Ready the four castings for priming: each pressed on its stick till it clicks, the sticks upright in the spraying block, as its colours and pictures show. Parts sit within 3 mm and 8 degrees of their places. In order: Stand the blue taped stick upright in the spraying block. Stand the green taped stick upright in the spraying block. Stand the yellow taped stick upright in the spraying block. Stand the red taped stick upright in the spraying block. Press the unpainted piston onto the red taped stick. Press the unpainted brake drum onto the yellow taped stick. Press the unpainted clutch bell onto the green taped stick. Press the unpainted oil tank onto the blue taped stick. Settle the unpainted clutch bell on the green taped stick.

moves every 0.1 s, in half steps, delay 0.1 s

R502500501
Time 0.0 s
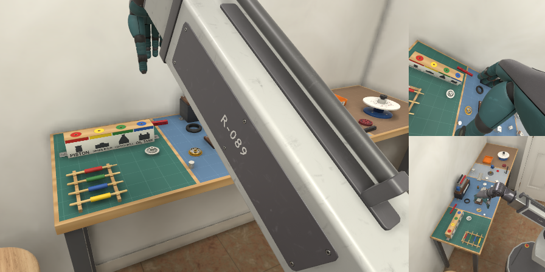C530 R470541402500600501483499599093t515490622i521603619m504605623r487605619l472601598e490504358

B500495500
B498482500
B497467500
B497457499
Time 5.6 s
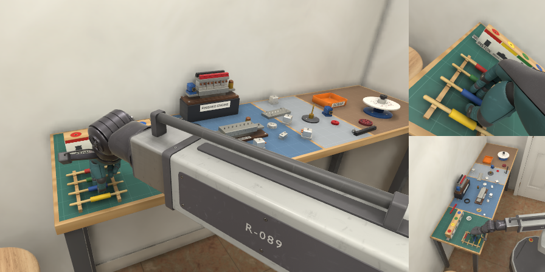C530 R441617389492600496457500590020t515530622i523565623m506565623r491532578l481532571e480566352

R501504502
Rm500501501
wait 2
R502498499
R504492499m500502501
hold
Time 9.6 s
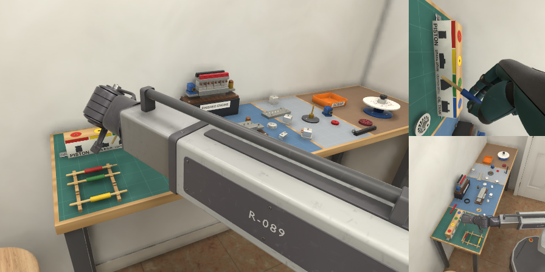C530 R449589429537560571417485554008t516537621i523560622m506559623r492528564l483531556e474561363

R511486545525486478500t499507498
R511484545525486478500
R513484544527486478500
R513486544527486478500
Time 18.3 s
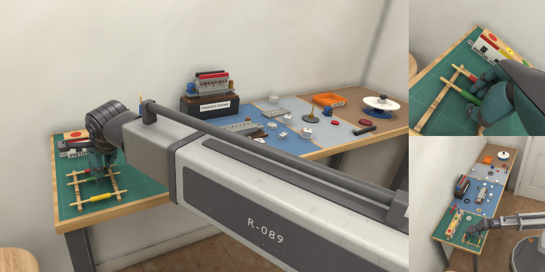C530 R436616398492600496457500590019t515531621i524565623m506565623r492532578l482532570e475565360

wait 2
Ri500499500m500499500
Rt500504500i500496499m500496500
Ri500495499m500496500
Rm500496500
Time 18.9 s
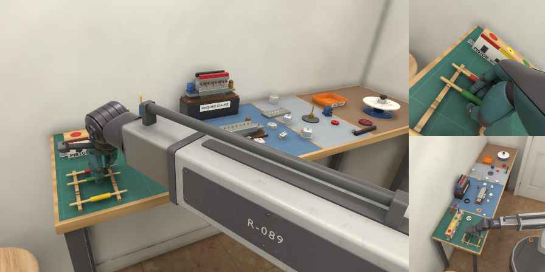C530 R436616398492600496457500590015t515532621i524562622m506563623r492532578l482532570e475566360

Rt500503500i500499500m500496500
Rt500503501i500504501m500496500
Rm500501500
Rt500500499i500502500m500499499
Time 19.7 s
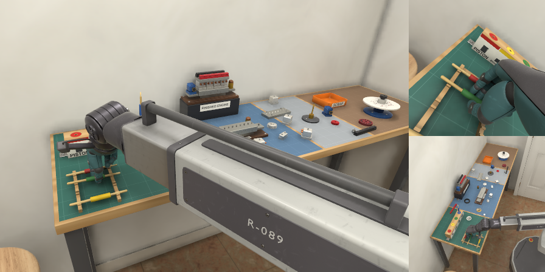C530 R436616398492600496457500590009t515537621i523561622m507560623r492531576l483531568e475566360

R501480502r500499496l501499496
R502464501t500506498r500499496l501499496
R502452506503500497500i500498500m499495498r500499496l501499496
R501452516512494490500r500499496l501500497
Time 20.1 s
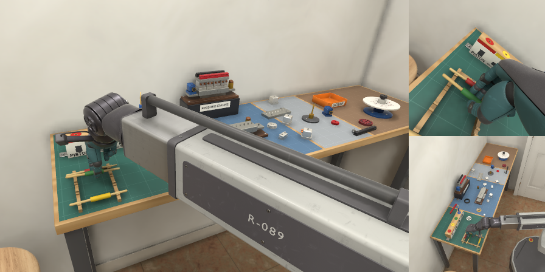C530 R436610398493600497457500590009t516537621i523562622m507559623r492530572l484530563e475562360

R501464525520488484500r500499496
R500472529525486478500i500497499r500499496l500501498
R498478530525486478500
R500480531525486478500t499507498r500500496l500501498
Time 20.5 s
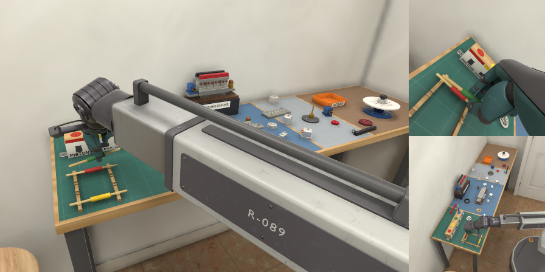C530 R437602405508599514447492585008t516537621i523561622m506559623r492528567l483530559e470556360

R503482532525486478500
R500482531525486478500
R500482531525486478500r500500497
R500482531528486480500
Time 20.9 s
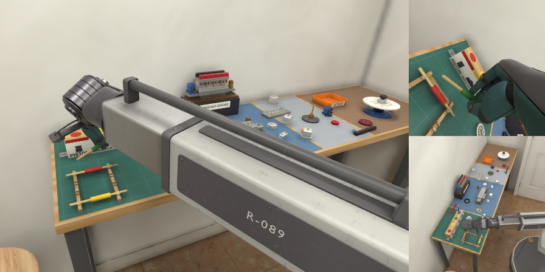C530 R437598411520593532438487577008t515537622i523561622m506559623r492529565l483531557e467555361

R502482530527486478500
R502484530525486478500
R502484530525486478500
R503484532525486478500
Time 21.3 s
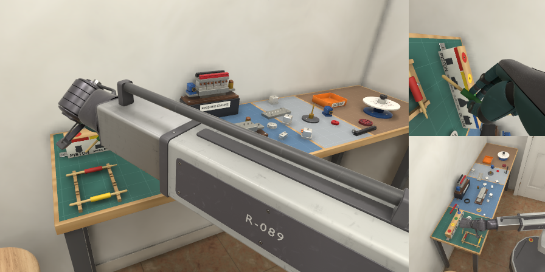C530 R438593419530580552427483567008t515537622i523561622m506559623r492529564l483531557e465557361

R503484532525486478500
R503484532527486478500
R502484530528486480500
R502484530526486480500
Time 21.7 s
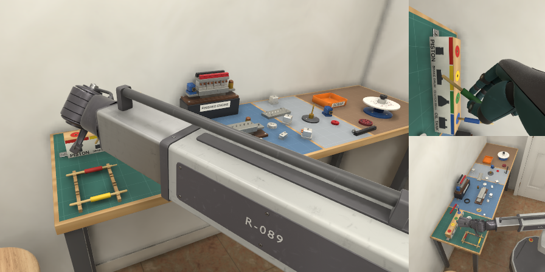C530 R438589426536562570418484555008t515537622i523561622m506559623r492529564l483531557e464560362

R503484532525486478500
R505484534525486478500
R505484534525486478500
R505484532525486478500
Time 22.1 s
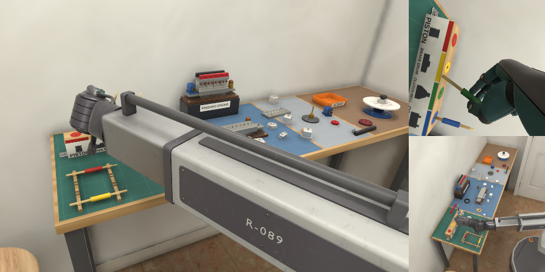C530 R439585434536541584411489544008t515537622i523561622m506559623r492529564l483531557e465563364

R505486534527486478500
R505490534526486480500
R506494536522488481500
R507506533515492487500
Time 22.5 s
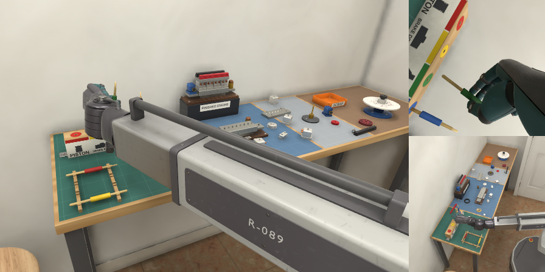C530 R439581441532518593406497533008t515537622i523561622m506559623r492529564l483531557e468568369

R508518529507496494500
R507514519
R504504507500498500500
hold
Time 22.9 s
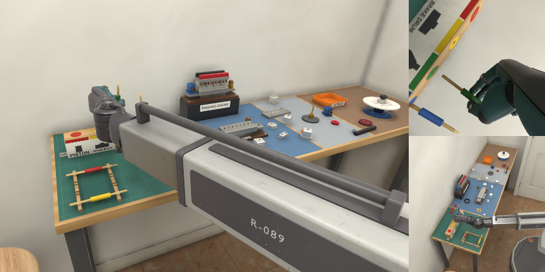C530 R440584446529512595404500529008t515537622i523561622m506559623r492529564l483531557e470572374

R502500501500500500500
hold
R500504500501500496500
R499508498502500491500
R500510500499500490500
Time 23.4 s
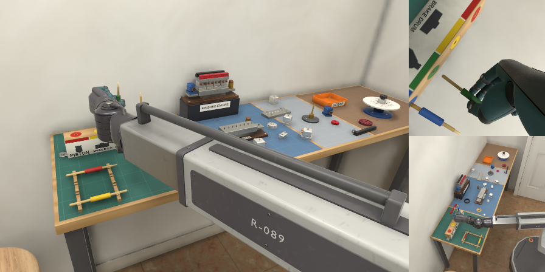C530 R440584446529511595404501529008t515537622i523561622m506559623r492529564l483531557e470573374

R500510500499500490500
R500510500
R501510502
R502510501
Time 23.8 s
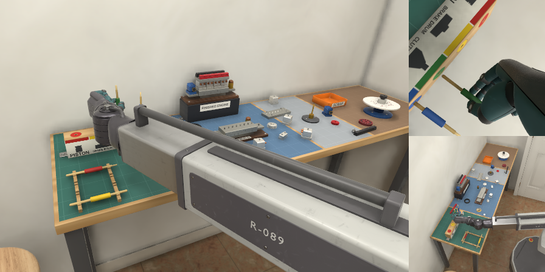C530 R440586446530508595405508529008t515537622i523561622m506559623r492529564l483531557e469574373

R502510501m500496499
hold
hold
hold
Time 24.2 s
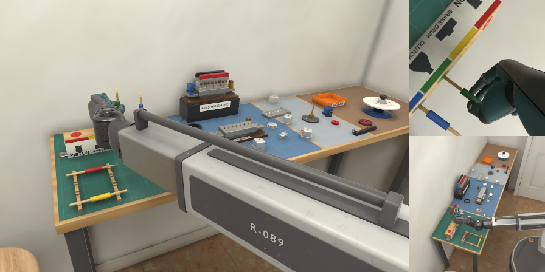C530 R440588446530509595405508529008t515537622i523561622m506559623r492529564l483531557e469576373

R501508502
R501516502
R502520501
R502522501
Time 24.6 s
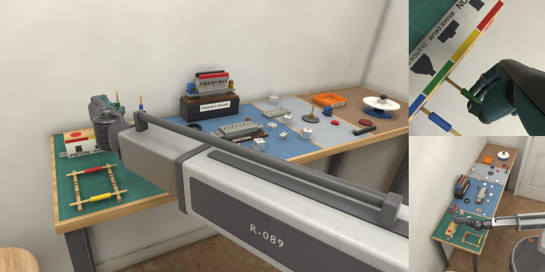C530 R440590446530509595405508529008t515537622i523561622m506559623r492529564l483531557e469577373

R502516501
R501510502
hold
hold
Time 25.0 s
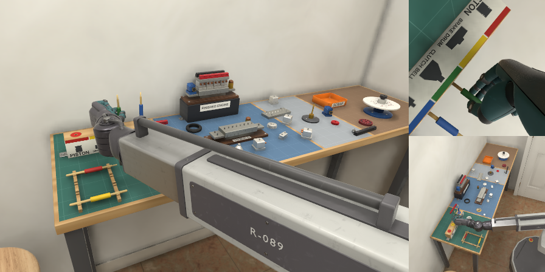C530 R440593446530509595405508529008t515537622i523561622m506559623r492529564l483531557e469580374

R502500501
hold
Rt499505498m500497499
Rt500502500i500499500m500499500r500500499
Rt500499500i500501500m500501500r500501500
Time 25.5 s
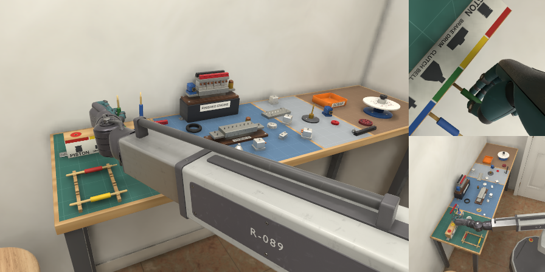C530 R440594446530509595405508529008t515537622i523561622m506559623r492529564l483531557e469580374

Rr499500500
Rt500499500i500501500m500501500r500500499
Rt500499500i500502500m500501500r500500499
Rt500497500i500503500m500503500
Ri500502500
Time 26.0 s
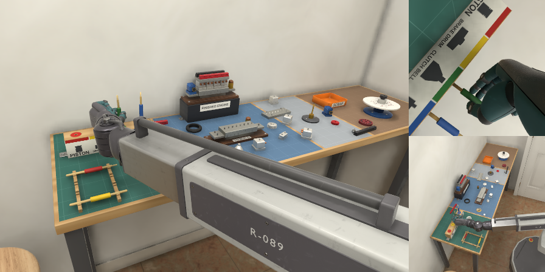C530 R440594446530509595405508529012t515535622i524563622m506561624r492529565l483531557e469580374

Rt500496500i500502501m500504500r499501504l500500506
Rm500502499r499501506l500500505
R501498498l499501509
R496494485i500499500r500500506l500501506
